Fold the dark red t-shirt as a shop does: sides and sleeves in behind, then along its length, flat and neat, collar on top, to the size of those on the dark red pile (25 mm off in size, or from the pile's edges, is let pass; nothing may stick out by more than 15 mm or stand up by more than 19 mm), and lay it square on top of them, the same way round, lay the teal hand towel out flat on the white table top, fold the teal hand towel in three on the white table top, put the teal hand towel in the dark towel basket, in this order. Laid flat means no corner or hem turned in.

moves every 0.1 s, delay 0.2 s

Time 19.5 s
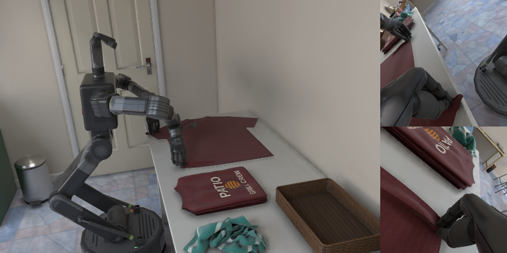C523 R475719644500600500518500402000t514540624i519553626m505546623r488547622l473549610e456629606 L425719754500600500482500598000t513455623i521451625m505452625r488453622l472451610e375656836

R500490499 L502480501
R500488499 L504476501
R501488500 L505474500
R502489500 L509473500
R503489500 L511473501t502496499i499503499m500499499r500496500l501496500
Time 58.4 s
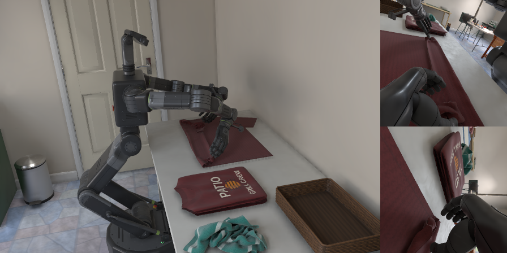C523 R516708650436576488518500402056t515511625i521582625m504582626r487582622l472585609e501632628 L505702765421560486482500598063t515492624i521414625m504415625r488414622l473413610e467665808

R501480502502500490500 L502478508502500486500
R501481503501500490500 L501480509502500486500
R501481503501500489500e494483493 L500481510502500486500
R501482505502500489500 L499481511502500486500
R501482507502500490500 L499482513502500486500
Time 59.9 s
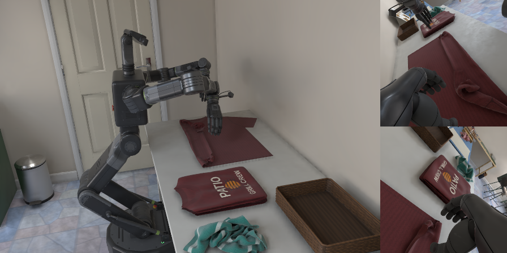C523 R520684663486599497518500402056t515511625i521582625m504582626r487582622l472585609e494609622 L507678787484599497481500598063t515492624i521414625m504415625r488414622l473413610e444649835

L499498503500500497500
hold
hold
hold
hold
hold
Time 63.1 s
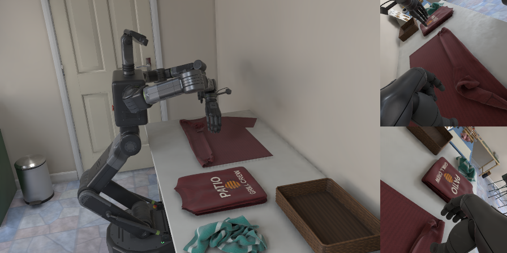C523 R520682665491600498518500402056t515511625i521582625m504582626r487582622l472585609e494608623 L504683785493600499482500598036t515491625i515422625m506457574r490460566l479461560e437651838

L491513487500500499500t500502500i500501500
L492512487500500498500t500498500i499500500
L492512487500500498500t501491499i501507499m500500499r500500499l500500499
L491513487t500498500i499500500m500499500r501500500
L491513487501500498500t500499500i500499500r501500500
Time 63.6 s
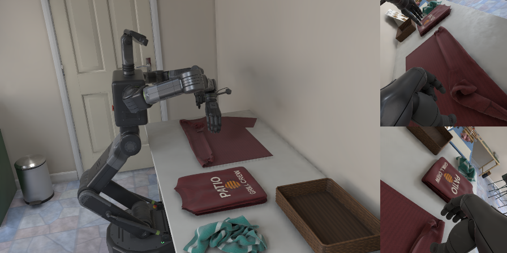C523 R520682665491600498518500402056t515511625i521582625m504582626r487582622l472585609e494608623 L500690779496600499482500598029t515485625i515426625m506457574r490460566l479461560e434654838

L491513487m500500501r500500501
L491512487500500498500
L492511488
L493510490500500499500e498501501
L495508492
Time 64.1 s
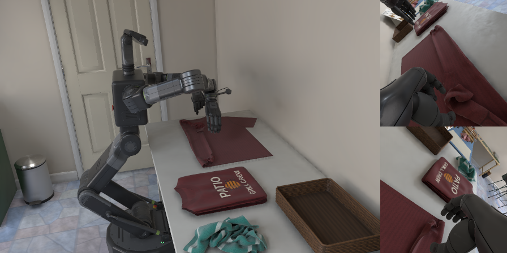C523 R520682665491600498518500402056t515511625i521582625m504582626r487582622l472585609e494608623 L496698772499600500482500598025t515481625i515426625m506457575r490460566l479461559e432657838

L496505494500500499500
L497502496
hold
hold
hold
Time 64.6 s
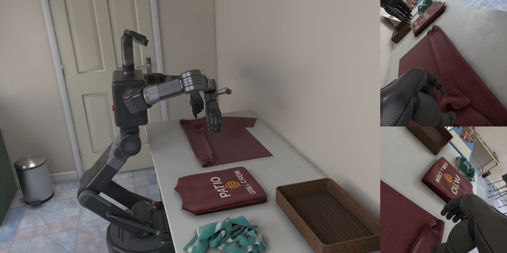C523 R520682665491600498518500402056t515511625i521582625m504582626r487582622l472585609e494608623 L495701768500600500482500598025t515481625i515426625m506457575r490460566l479461559e432658838

L499499499500502500500t500498500
L498500498500504500500t500493499i500505499m500500499r500500499
L497502498500506500500t500497500i500502500m500499500
L496504498500507500500t500494499i500504500m500500499
L496506497500509500500t501490498i501509499m500500497r500500497l500499498
L496508497500511500500t500501500i499500500m500500501r500500501l500500501
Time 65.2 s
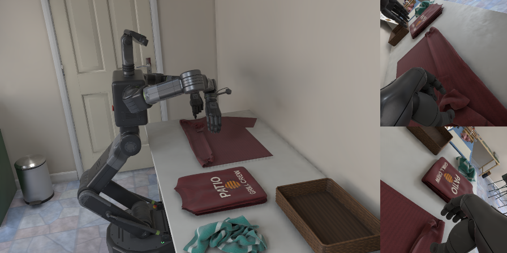C523 R520682665491600498518500402056t515511625i521582625m504582626r487582622l472585609e494608623 L494702768500600500487500599019t515477624i515429625m506457574r490460566l479461559e432658838

L496509497500512500500m500500501r500500501
L496510497500511500500t499507501i499495501
L496510497500511500500
L496511497501511500500
L497512498501508499500
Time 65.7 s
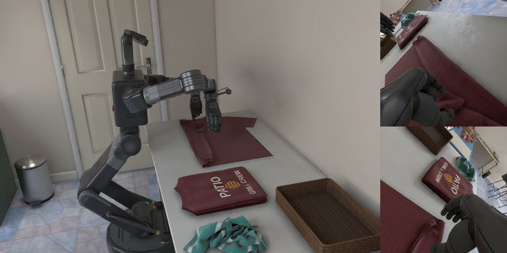C523 R520682665491600498518500402056t515511625i521582625m504582626r487582622l473585609e494608623 L492707767500600500507500600019t515477624i515429625m506457574r490460566l478461560e436662835

L497514498500505500500
L497514498
L497512498500502500500
L498509499
L499507499
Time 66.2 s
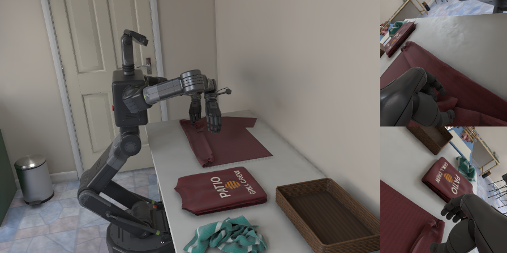C523 R520682665491600498518500402056t515511625i521582625m504582626r487582622l472585609e494608623 L491714766500600500518500598020t515478624i515429626m506457574r490460566l478461560e437665833

hold
hold
L499499500
hold
hold
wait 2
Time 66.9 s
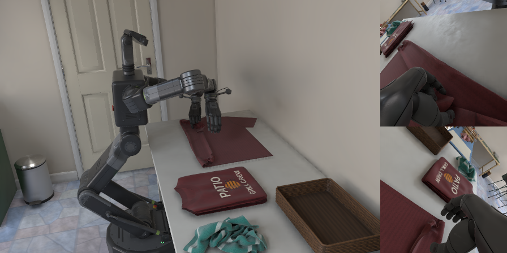C523 R520682665491600498518500402056t515511625i521582625m504582626r487582622l472585609e494608623 L491717766500600500519500598020t515478624i515429626m506457574r490460566l478461560e437666833

Lt500495500i500506500
hold
Lt500495500i500506500
Lt500496500i500506500
Lt500496500i501506500
Lt500496500i501507500
Lt500496500i501507500
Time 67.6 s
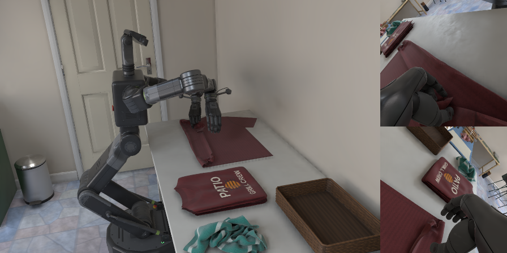C523 R520682665491600498518500402056t515511625i521582625m504582626r487582622l472585609e494608623 L491717766500600500519500598009t515471624i515438626m506457574r490460566l478461560e437666833

Lt500496500i501506500
Lt500496500i501507500
Lt500495500i501507499
Lt500495500i501506499
Lt500495500i501506498
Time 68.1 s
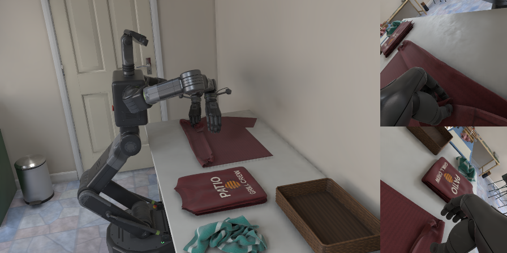C523 R520682665491600498518500402056t515511625i521582625m504582626r487582622l473585609e494608623 L491717766500600500519500598000t515466624i517447626m506457574r490460566l478461560e437666833

Lt500494500
Lt500493499
Lt501490497i501507498l500500499
Lt502479492i503520492m500500497r500500497l501499498
Lt504469485i506530484l501500497
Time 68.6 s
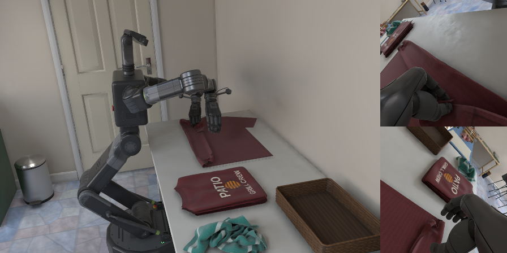C523 R520682665491600498518500402056t515511625i521582625m504582626r487582622l472585609e494608623 L491717766500600500519500598000t515464626i517448626m506457574r490460566l478461560e437666833

Lt504466483i506532482m500500497r500500497l501499497
Lt504465483m500500497r500500497
Lm500500497r500500497l501500498
Lm500500497r500500497l500500498
Lm500500497r500500497l500500498
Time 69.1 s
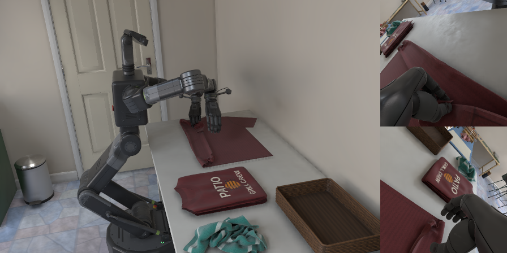C523 R520682665491600498518500402056t515511625i521582625m504582626r487582622l473585609e494608623 L491717766500600500519500598000t515464625i517449625m506456570r490460562l479460556e437666833

Lm500500497l500500498
Lm500500497r500499497l500499498
Lm500500497l500499498
Lm500499498
Lr499499499l500499499
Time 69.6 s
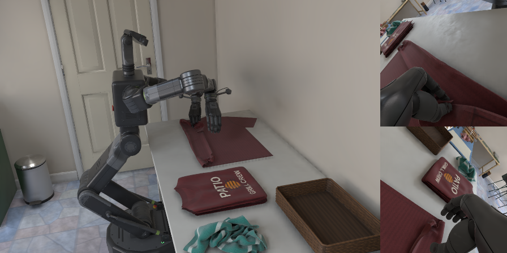C523 R520682665491600498518500402056t515511625i521582625m504582626r487582622l473585609e494608623 L491717766500600500519500598000t515464625i517449625m506456565r490460558l479460553e437666833

L499497500m500499499l500499499
L500493500500499501500r500499499
L501488500500498503500r500498499
L502483500499497505500
L504480500499496506500
L507478501499495507500
